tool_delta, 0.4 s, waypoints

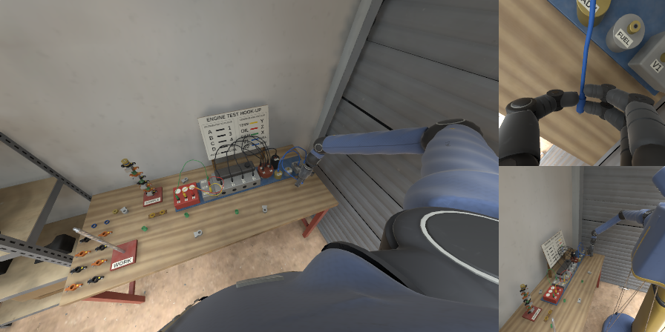R 340 937 670, -7 99 9, 58 -3 81, 5, tips 0 -15 157, 15 11 159, -15 14 160. Base. Camera 1011, 0 75 66, 100 0 0

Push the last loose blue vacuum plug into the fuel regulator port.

R516517419492540530495t500514492i500488494m500488493 B500500500
